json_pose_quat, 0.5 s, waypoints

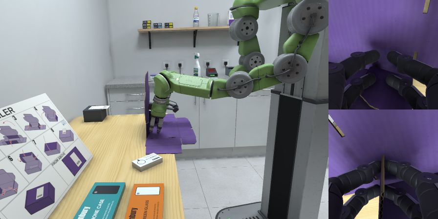R 519 -313 23, 31 -20 -93, 54 84 0, 0, tips 18 -7 145, 18 5 145, -18 2 143, -18 -10 145. L 554 -141 37, 16 -29 -94, 21 94 -25, 8, tips 18 12 146, 18 -12 147, -18 -18 148, -18 12 147. Base. Camera 707 860 404, -19 -95 -26, -98 21 -4
{"right": {"position": [0.519, -0.313, 0.023], "rotation": [0.182, 0.273, 0.943, -0.055], "gripper": 0.000, "thumb": [0.018, -0.007, 0.145], "index": [0.018, 0.005, 0.145], "middle": [-0.018, 0.002, 0.143], "ring": [-0.018, -0.010, 0.145]}, "left": {"position": [0.554, -0.141, 0.037], "rotation": [0.095, 0.094, 0.981, -0.138], "gripper": 0.008, "thumb": [0.018, 0.012, 0.146], "index": [0.018, -0.012, 0.147], "middle": [-0.018, -0.018, 0.148], "ring": [-0.018, 0.012, 0.147]}, "base": [0.000, 0.000, 0.000]}

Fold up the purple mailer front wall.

{"right": {"position": [0.515, -0.311, 0.008], "rotation": [0.167, 0.265, 0.948, -0.052], "thumb": [0.019, 0.024, 0.124], "index": [0.018, -0.037, 0.110], "middle": [-0.018, -0.037, 0.111], "ring": [-0.018, 0.036, 0.111]}, "left": {"position": [0.516, -0.122, 0.102], "rotation": [0.112, 0.157, 0.974, -0.121], "gripper": 0.030, "thumb": [0.018, 0.024, 0.146], "index": [0.018, -0.024, 0.147], "middle": [-0.018, -0.025, 0.146], "ring": [-0.018, 0.023, 0.147]}}
